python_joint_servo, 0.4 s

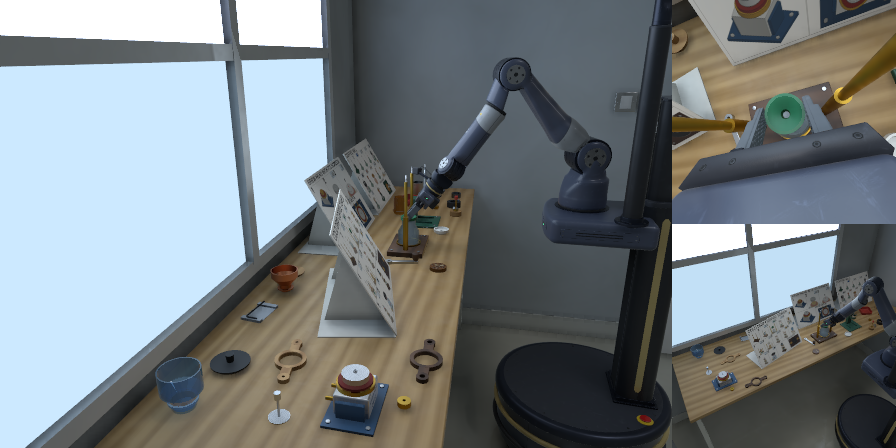R joints -17 49 95 -108 9 -61, 614 133 897, 63 4 -77, 6 -100 0, 53. Torso joints 545. Base. Camera 274 1770 1420, 33 -89 -31, -94 -34 -4
arm.servo_j([-0.293, 0.863, 1.652, -1.890, 0.157, -1.064])
arm.gripper.move(0.053)
torso.move(0.545)
base.move(0.000, 0.000, 0.000)

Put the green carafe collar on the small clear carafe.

arm.servo_j([-0.294, 0.861, 1.653, -1.880, 0.157, -1.074])
arm.gripper.move(0.064)
